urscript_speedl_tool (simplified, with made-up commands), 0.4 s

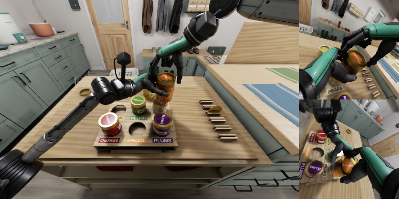R 61 184 331, 1 100 2, -89 0 46, 81, tips 15 -1 125, 24 95 126, 7 95 126, -10 40 66, -21 39 60. L 57 231 329, 91 41 1, 0 2 -100, 65, tips 15 -9 125, 20 -89 125, 4 -90 125, -13 -88 121, -28 -103 103. Base. Head 0 30. Camera 434, 0 67 75, 100 0 0

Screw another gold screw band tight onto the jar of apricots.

right: speedl(in_tool([-0.001, -0.004, 0.004, -0.01, 0.01, -1.99]), a=5)
right: rq_move(38)
right: set_thumb([0.000, 0.000, 0.000])
right: set_index([0.000, 0.000, 0.000])
right: set_middle([0.000, 0.000, 0.000])
right: set_ring([0.000, 0.000, 0.000])
right: set_little([0.000, 0.000, 0.000])
left: speedl(in_tool([0.000, 0.000, 0.000, 0.00, 0.00, 0.00]), a=5)
left: rq_move(120)
left: set_thumb([0.000, 0.000, 0.000])
left: set_index([0.000, 0.000, 0.000])
left: set_middle([0.000, 0.000, 0.000])
left: set_ring([0.000, 0.000, 0.000])
left: set_little([0.000, 0.000, 0.000])
set_base([0.000, 0.000, 0.000])
set_head([0.00, 0.00])
